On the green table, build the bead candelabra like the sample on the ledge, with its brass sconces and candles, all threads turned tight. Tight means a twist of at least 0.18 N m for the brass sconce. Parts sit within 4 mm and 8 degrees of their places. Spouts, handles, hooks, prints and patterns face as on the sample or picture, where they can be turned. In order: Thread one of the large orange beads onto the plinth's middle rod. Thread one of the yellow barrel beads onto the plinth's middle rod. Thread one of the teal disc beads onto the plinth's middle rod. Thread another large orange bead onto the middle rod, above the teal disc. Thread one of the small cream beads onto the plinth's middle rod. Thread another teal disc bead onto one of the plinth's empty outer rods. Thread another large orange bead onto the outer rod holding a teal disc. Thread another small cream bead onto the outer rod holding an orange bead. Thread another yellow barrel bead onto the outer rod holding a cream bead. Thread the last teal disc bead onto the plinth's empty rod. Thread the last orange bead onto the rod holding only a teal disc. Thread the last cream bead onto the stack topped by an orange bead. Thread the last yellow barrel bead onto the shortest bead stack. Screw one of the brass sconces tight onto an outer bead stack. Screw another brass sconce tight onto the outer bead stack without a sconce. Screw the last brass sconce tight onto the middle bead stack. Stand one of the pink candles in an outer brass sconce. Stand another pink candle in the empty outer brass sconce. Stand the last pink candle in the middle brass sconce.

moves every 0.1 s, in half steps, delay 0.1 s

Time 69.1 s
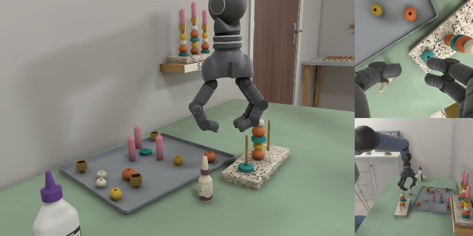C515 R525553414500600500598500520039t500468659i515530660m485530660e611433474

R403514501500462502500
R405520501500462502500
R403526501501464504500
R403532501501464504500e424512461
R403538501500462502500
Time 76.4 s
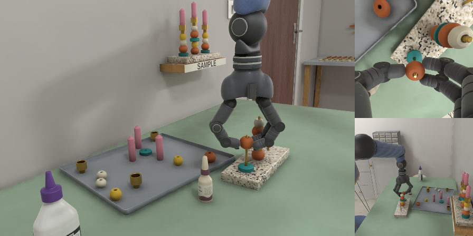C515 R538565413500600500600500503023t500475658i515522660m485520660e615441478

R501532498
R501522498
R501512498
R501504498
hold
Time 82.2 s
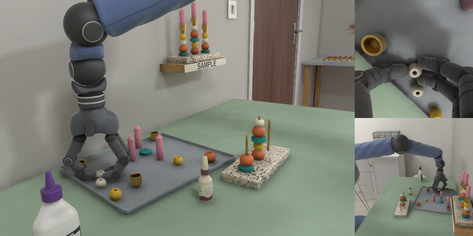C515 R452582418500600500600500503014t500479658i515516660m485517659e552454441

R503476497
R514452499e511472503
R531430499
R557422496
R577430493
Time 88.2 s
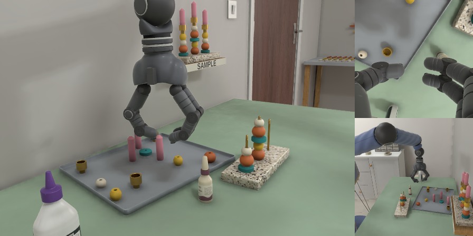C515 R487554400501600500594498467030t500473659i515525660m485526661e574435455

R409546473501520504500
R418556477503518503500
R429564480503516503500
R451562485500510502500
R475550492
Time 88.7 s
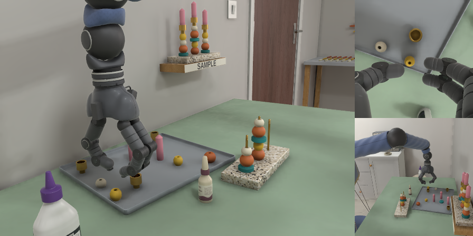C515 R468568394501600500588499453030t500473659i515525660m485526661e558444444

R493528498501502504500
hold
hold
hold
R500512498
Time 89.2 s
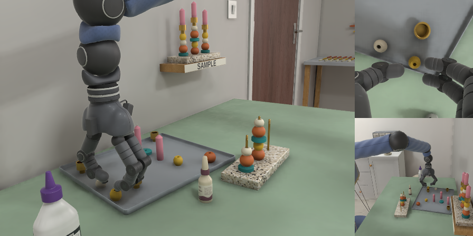C515 R466574394500600500588500452030t500473659i515525660m485526661e555449443

R500524500
R502528500e493518498
R501524498
R501516498
R500510498
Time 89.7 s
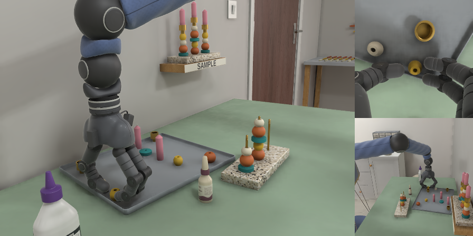C515 R466580394500600500588500452030t500473659i515525660m485526661e554452442

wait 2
R501498498
hold
Rt500506500i500495499m500495499
Ri500495500
Rt500506500i500495500m500495500
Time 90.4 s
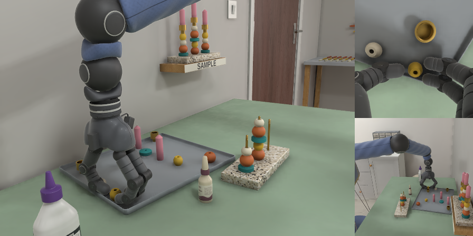C515 R466581394500600500588500452026t500476659i515524660m485524660e554453442

Ri500495500m500495500
Rt500502500i500495500m500495500
Rt500502500i500495500m500495500
Rt500503500i500495500m500495500
Rt500498500i500500499m500495500
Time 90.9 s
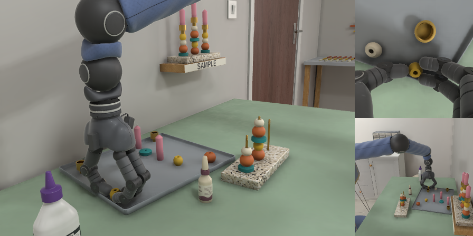C515 R466581394500600500588500452016t500480659i515517660m485518660e554453442

Rt500501499i500499499m500499499
Rt500502498i500498498
Rt500502499i500499500
R501490498t500503499i500498500m500499500
R502478500
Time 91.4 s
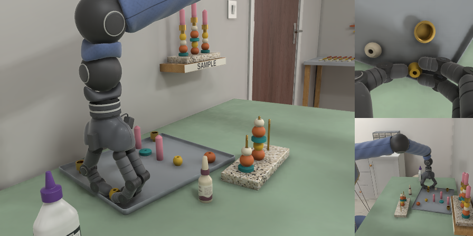C515 R466581394500600500588500452015t500480658i515517660m485517660e554452442

R506456500500498500500t500502499
R517436502500496500500
R537426507500492500500
R557424515500488500500e549452531
R575432519500486498500e559452537
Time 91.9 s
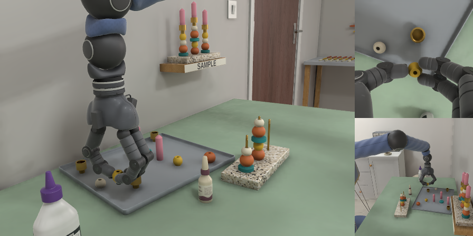C515 R471567395499600500590501456014t500480658i515516660m485517661e562442448

R581442521500484498500i500498499m500498499e563460540
R586452522500482498500t500502499
R590458523500482498500t500503499i500497499m500497499
R592462523500482498500
R592468523501482498500
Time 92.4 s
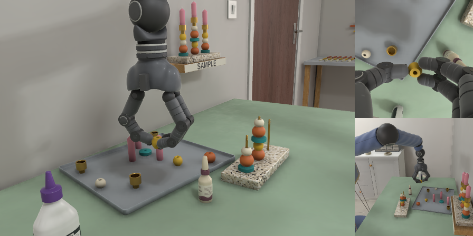C515 R491554401499600500595501469014t500480658i515516660m485517660e578434457

R593472524501480498500e578482538
R595474524500480498500e581486538
R596476523500480498500e584494539
R596480523500480498500e586500538
R594488522500480498500e585506537
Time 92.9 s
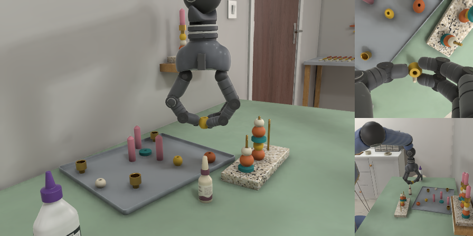C515 R517547408499600500599501487014t500480659i515516660m485516660e601429469

R590492521499482496500e580510532
R572502517499486496500e562514526
R548508511500490498500
R524506504t500502499i500498499m500498499
hold
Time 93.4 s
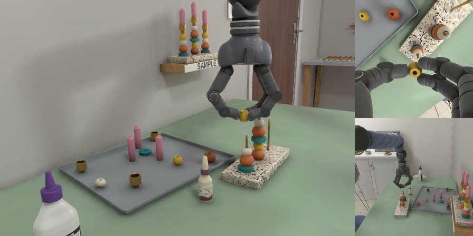C515 R538547413499600500600501502014t500480659i515516660m485516660e621432477

hold
hold
R503516497502500500500
R506532499
R504536499
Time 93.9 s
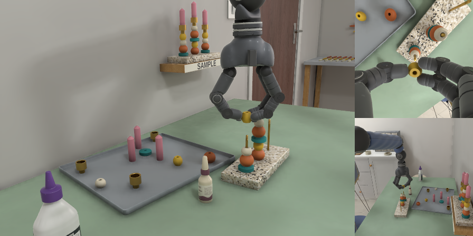C515 R538548413500600500600500502014t500480659i515516660m485516660e620432477

R501528498
R501520498
R501512498
hold
hold
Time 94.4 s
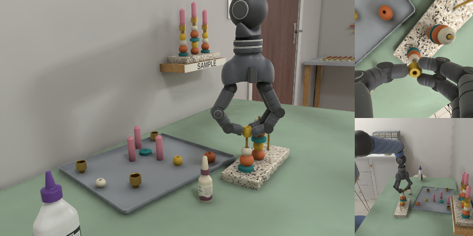C515 R539556413500600500600500502014t500480659i515516660m485516660e618437478

hold
R501514498e499508502
R501528498e495514503
R500526498
R501518498
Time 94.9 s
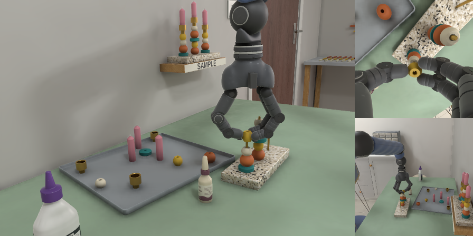C515 R539559414500600500600500502014t500480659i515516660m485516660e617438478

R501506498
hold
hold
R501498498t500501500i500499500m500499500
R500500498t500501500i500499500m500499500
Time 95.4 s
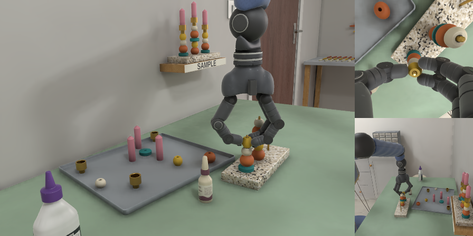C515 R539562413500600500600500502014t500480659i515516660m485516660e616439478

Rt500498500i500502500m500502500
R501496498t500497500i500503500m500503500
R501488498t500496500i500505500m500505500
R500476500t500492500i500509500m500509500
R487454507t500491500i500512499m500511499
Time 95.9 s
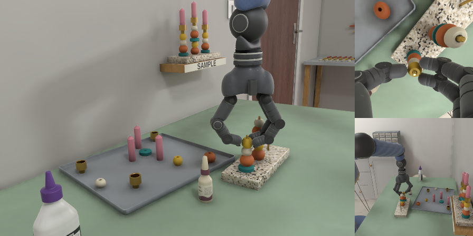C515 R539562413500600500600500502020t500477659i515519661m485519661e616439478

R473438515
R449442529e495472489
R429454544i500502500m500502500e482476486
R418468553e469486485
R415480554e461494485
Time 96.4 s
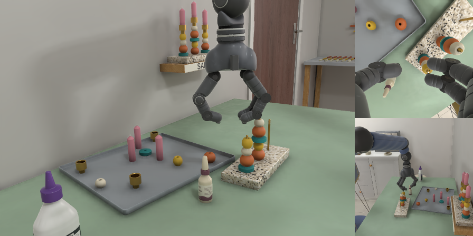C515 R526548422500600500600500502040t500468659i515530660m485530660e614432474

R413490555e455500484
R413498555e451506483
R415506556e448510482
R415514556e444514481
R415522554e439520480
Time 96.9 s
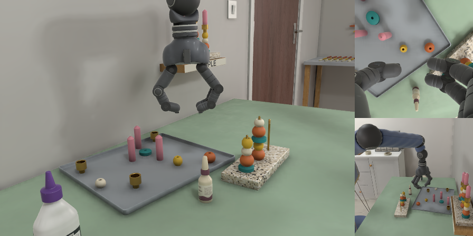C515 R505547436501600500600499502040t500468659i515530660m485530660e603432470

R418532553e437526479
R424544550e437534479
R431554544e437542480
R441570537e442550483
R456578529e452554487
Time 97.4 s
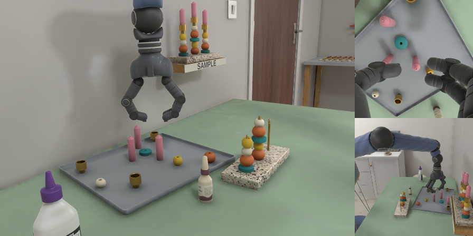C515 R483557450501600499600499502040t500468659i515530660m485530660e586438464

R473572517e466552494
R489556505e479540499
R498530499
R501508498
hold
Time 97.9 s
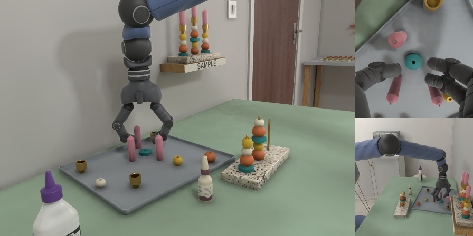C515 R476574455501600500600499502040t500468659i515530660m485530660e578448462

hold
R501510498
R502522500
R500526500
R500522498
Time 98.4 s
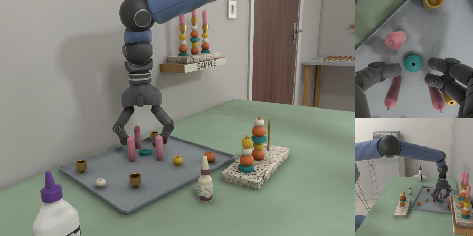C515 R476577455500600500600500502040t500468659i515530660m485530660e578449462

R501514498
R501508498
R501502498
hold
hold
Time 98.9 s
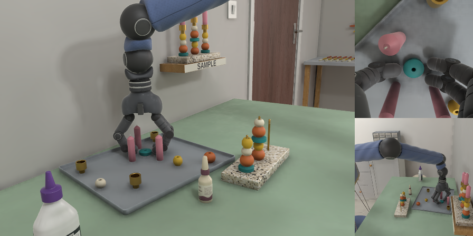C515 R476581455500600500600500502040t500468659i515530660m485530660e577452463

Rt500506499i500496500m500496500
Rt500507499i500495500m500495500
Rt500506500
Ri500495500m500495500
Ri500495500m500495500
Rt500502500i500495500m500495500
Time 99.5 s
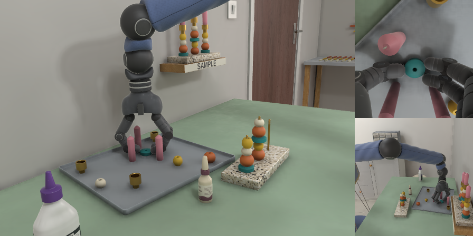C515 R476581455500600500600500502028t500475659i515525660m485525660e577452463

Rt500498500i500501500m500499500
Rt500500498i500499499
R501496498t500502498i500498499m500499499
R501490498t500503499i500497499m500497499
R501478498
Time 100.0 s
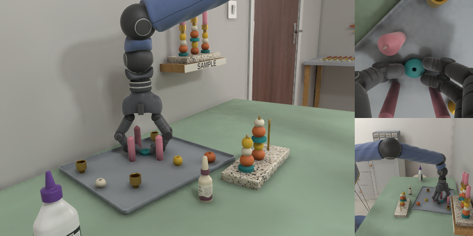C515 R476581455500600500600500502026t500474658i515523660m485522660e577452463

R500456498t500503499i500497499
R501432498
R512414497i500497499
R529406493e532450504
R555418490e551454516
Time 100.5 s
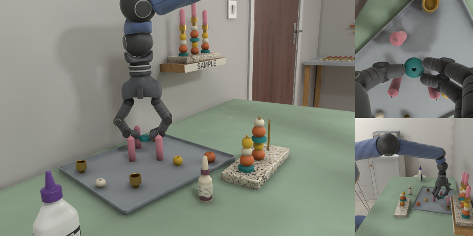C515 R478565455500600501600500502026t500474659i515523660m485522660e583442464

R579436487e571466530
R593450485e581478536
R597458484e583484535
R599466484e584488533
R601468483e586492530
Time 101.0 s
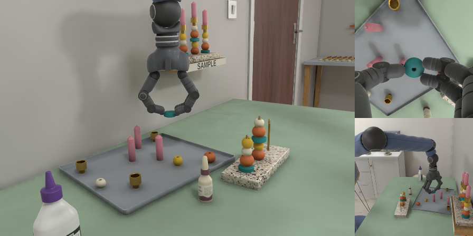C515 R500551452499600501600501502026t500474659i515523660m485522660e606434473

R605470482e588498530
R605472482e589502527
R605474482e589504525
R605478482e590510523
R603480483e590514521
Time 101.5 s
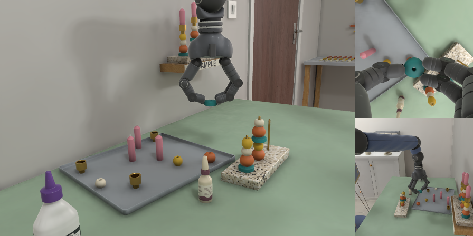C515 R525544448499600501600501502026t500474659i515523660m485522660e627433479

R603484483e589520519
R603486483e591522517
R600490481e586528514
R579498485e569528512
R555506490e548526509
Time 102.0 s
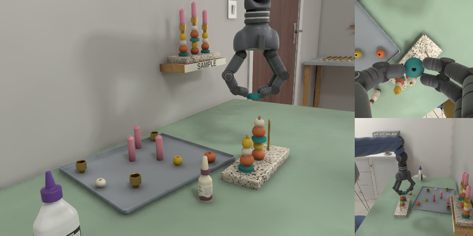C515 R553541444499600501600501502026t500474659i515523660m485522660e652438483

R528506495e522516505
R509502496e507508502
Re502504501
hold
R501500498
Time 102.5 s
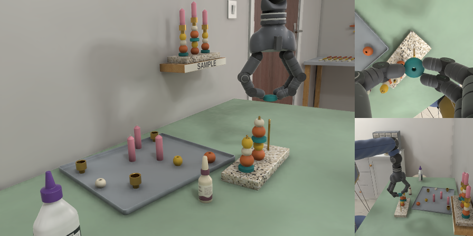C515 R560542443500600501600500502026t500474659i515523660m485522660e658441484

R502520500
R504540499
R504546499
R501540498e497518505
R501530496e501512504
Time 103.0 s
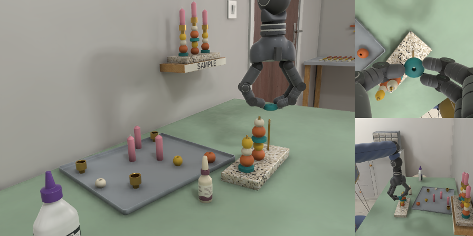C515 R561549443500600500600499502026t500474659i515523660m485522660e657444485

R501520496e501514504
R501514498e503512503
R500510500
R501504498
hold
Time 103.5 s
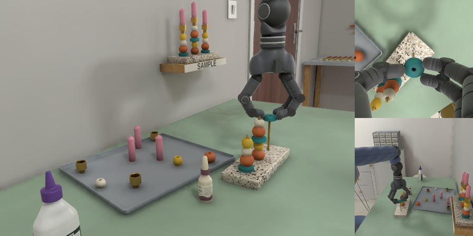C515 R560556443500600500600500502026t500474658i515523660m485522660e655446485

R501496498
hold
R501500498
R501526498
R501552498
R501564498e494526508
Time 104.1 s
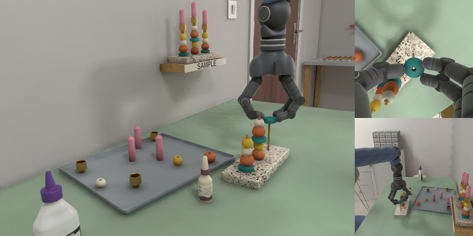C515 R560558443500600501600500502026t500474658i515523660m485522660e655447486

R501558498e493522506
R501546498e495522505
R501538498e493522504
R500526498e497514503
R500514498
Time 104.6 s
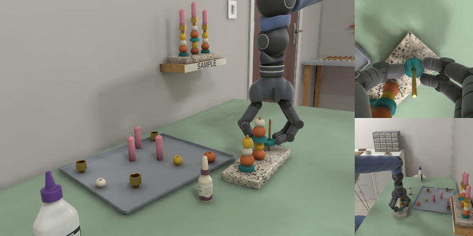C515 R561574443501600500600499502026t500474659i515523660m485522660e651452487

R500504498
hold
hold
hold
R501498498t500502499i500499500m500499500
Rt500499500i500499500m500499500
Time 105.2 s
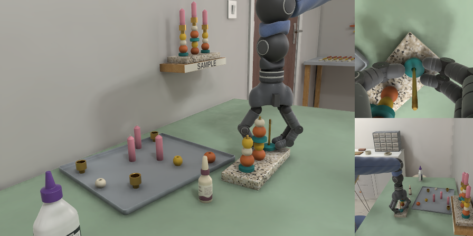C515 R560576443500600501600500502026t500474658i515523660m485522660e651453487

Rt500498500i500502500m500502500
R500496498t500497500i500503500m500503500
R500488498t500495500i500507500m500508500
R501478498
R501460498
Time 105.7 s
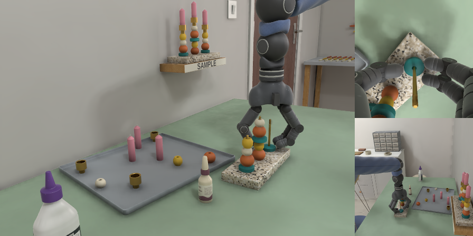C515 R560575443500600500600500502034t500470659i515527660m485526660e651453487

R500442498500498500500
R493422498e513472495
R483410496500494500500e504460491
R454426491500482498500
R427454487500472498500
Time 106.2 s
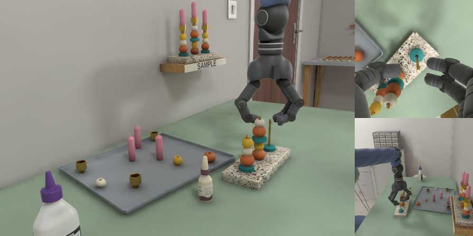C515 R556555442500600500600500509039t500468658i515530660m485529660e651444485

R412494485500468498500
R410522485500466500500e404484485
R412540487500468502500e405496484
R417548488500470502500e410510485
R424556486500470502500e416518486
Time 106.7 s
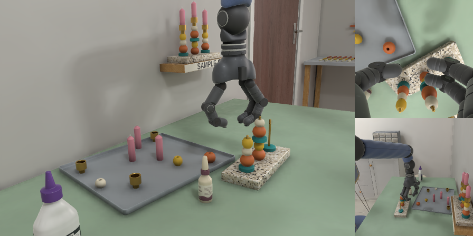C515 R534560439501600500593499535039t500468658i515530660m485529660e629439481

R433558488500474502500e424522486
R452552491501482504500e446524491
R472540495501488504500
R487520497
hold
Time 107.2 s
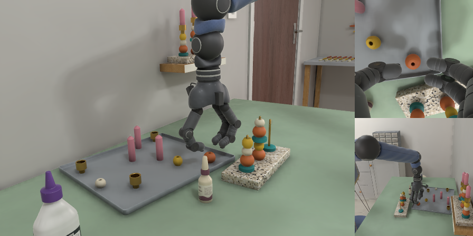C515 R520574437501600500585499552039t500468658i515530660m485529660e610443477

R501498498
hold
R501500498
R500510498
R498522499
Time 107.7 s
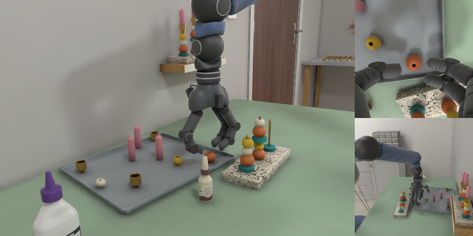C515 R520575437500600500585500552039t500468658i515530660m485529660e610444477

R498528499e496534507
R501526498e501548512
R501518498e505538511
R502510500
R501502498500500500500
